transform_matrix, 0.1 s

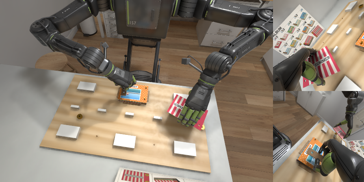R 405 -39 85, -3 -1 -100, -6 100 -1, 10, tips 18 29 107, 18 63 108, 6 44 63, -10 42 56, -22 42 51. L 494 244 100, -1 -1 -100, -93 36 0, 96, tips 6 2 124, 22 -114 120, 4 -112 124, -14 -115 119, -28 -113 96. Base. Camera 777 59 636, -54 -6 -84, -14 99 2
right matrix: -0.998 -0.061 -0.035 0.405 -0.060 0.998 -0.013 -0.039 0.035 -0.010 -0.999 0.085; gripper: 0.010; thumb: 0.018 0.029 0.107; index: 0.018 0.063 0.108; middle: 0.006 0.044 0.063; ring: -0.010 0.042 0.056; little: -0.022 0.042 0.051
left matrix: -0.364 -0.931 -0.009 0.494 -0.931 0.365 -0.011 0.244 0.014 0.004 -1.000 0.100; gripper: 0.096; thumb: 0.006 0.002 0.124; index: 0.022 -0.114 0.120; middle: 0.004 -0.112 0.124; ring: -0.014 -0.115 0.119; little: -0.028 -0.113 0.096
base: 0.000 0.000 0.000

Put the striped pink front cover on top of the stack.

right matrix: -0.998 -0.035 -0.044 0.402 -0.035 0.999 -0.008 0.006 0.044 -0.007 -0.999 0.085; gripper: 0.000; thumb: 0.017 0.033 0.104; index: 0.019 0.056 0.105; middle: 0.006 0.045 0.063; ring: -0.011 0.042 0.056; little: -0.021 0.042 0.051
left matrix: -0.365 -0.931 -0.009 0.493 -0.931 0.365 -0.011 0.245 0.014 0.004 -1.000 0.100; gripper: 0.086; thumb: 0.006 -0.005 0.125; index: 0.022 -0.112 0.121; middle: 0.004 -0.111 0.125; ring: -0.014 -0.112 0.121; little: -0.028 -0.112 0.096
